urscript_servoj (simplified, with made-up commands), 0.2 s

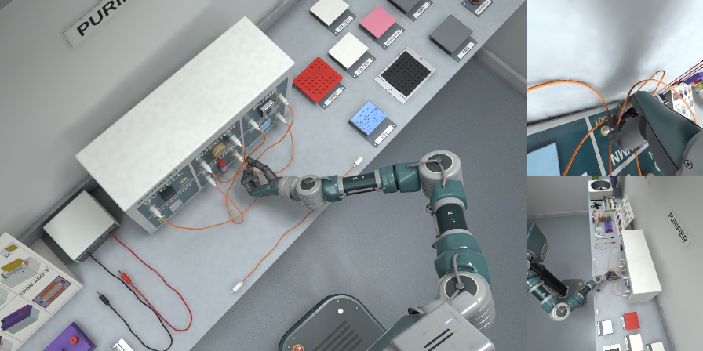R joints 53 44 -86 94 -3 -26 -49, 644 -100 70, 99 -4 -10, -4 73 -68, 0, tips 10 31 124, 21 45 118, 6 42 102, -10 40 66, -21 39 59. Torso joints 795. Base. Camera 292 161 1483, 20 -19 -96, -65 -76 1
servoj([0.9171, 0.7717, -1.5048, 1.6457, -0.0532, -0.4525, -0.8574])
rq_move(255)
set_thumb([0.010, 0.031, 0.124])
set_index([0.021, 0.045, 0.118])
set_middle([0.006, 0.042, 0.102])
set_ring([-0.010, 0.040, 0.066])
set_little([-0.021, 0.039, 0.059])
set_torso([0.795])
set_base([0.000, 0.000, 0.0000])

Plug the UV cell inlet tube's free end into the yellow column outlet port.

servoj([0.9198, 0.7710, -1.5054, 1.6427, -0.0508, -0.4494, -0.8582])
set_thumb([0.010, 0.032, 0.124])
set_index([0.021, 0.047, 0.119])
set_middle([0.006, 0.042, 0.103])
set_little([-0.021, 0.040, 0.059])
set_base([0.000, 0.000, 0.0002])
